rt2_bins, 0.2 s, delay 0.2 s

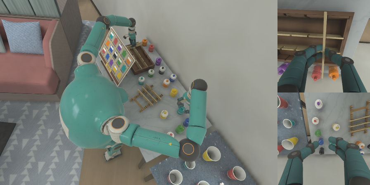R 440 -264 1108, -1 -1 -100, 0 100 -1, 25, tips 0 -21 145, 12 20 147, -12 20 147. L 527 540 887, 6 -6 -100, 2 100 -6, 0, tips 0 8 145, 12 -8 146, -12 -8 146. Base. Camera -72 -479 1970, 32 42 -85, 87 -48 9

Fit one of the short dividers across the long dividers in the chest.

0 128 128 128 128 128 128 205 128 128 128 128 128 128 128 128 128 128 128 128 128 128 128 255 128 128 128 128 128 128 128 128 128 128 128 128
